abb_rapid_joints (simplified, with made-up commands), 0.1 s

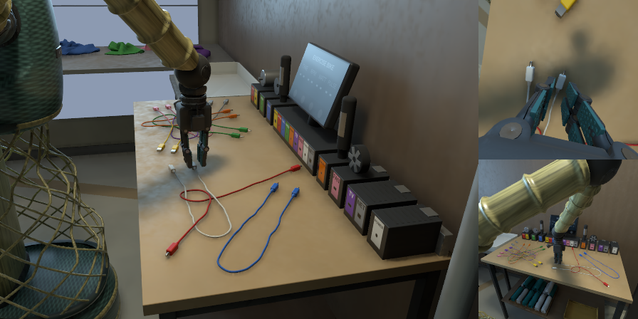R joints 138 48 15 121 -78 -47 -54, 597 -370 39, 0 -1 -100, 98 20 -1, 23. Torso joints 660. Base. Camera 564 -1401 523, 13 89 -43, 99 -13 2
MoveAbsJ [137.9,48.4,14.8,121.4,-77.6,-46.9,-54.2], v10, fine, tool0;
g_MoveTo 23.3;
Set_torso [659.7];
Set_base [0.0,0.0,0.0];

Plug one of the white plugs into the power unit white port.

MoveAbsJ [136.2,48.2,14.8,121.2,-79.0,-45.5,-52.3], v150, fine, tool0;
